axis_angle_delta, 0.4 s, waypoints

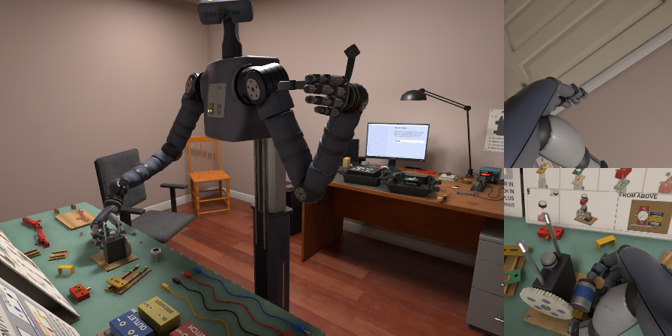R 490 -105 899, -15 62 -77, 97 23 -1, 39, tips 14 9 124, 15 83 125, 6 44 70, -10 40 61, -21 39 55. L 236 534 1397, 95 -29 8, -29 -96 -1, 96, tips 15 12 123, 21 -106 124, 4 -106 125, -13 -107 122, -28 -104 102. Base. Camera 637 978 1383, -54 -81 -23, -83 56 -2

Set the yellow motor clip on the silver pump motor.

right position: 0.1 -0.1 1.6; gripper: 4.0; thumb: 0.1 0.0 0.0; index: 0.0 0.1 0.0; middle: 0.0 0.0 0.3; ring: 0.0 0.0 0.3; little: 0.0 0.0 0.4
left position: 0.0 0.0 0.0
base: 0.0 0.0 0.0
